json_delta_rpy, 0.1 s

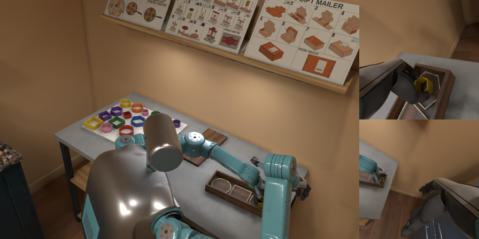R 436 -363 390, 0 0 -100, 100 0 0, 96, tips 15 -12 123, 21 106 124, 4 106 125. L 629 -116 40, -1 1 -100, -100 -3 1, 23, tips 16 -21 124, 15 -74 125, 6 -45 63. Base. Camera -190 -759 1110, 40 72 -56, 89 -45 6

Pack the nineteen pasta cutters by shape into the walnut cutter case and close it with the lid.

{"left": {"position": {"x": 0.0, "y": 0.0, "z": 0.7}, "grip": 0.26, "thumb": {"thumb_x": -0.5, "thumb_y": 1.3, "thumb_z": 0.0}}}
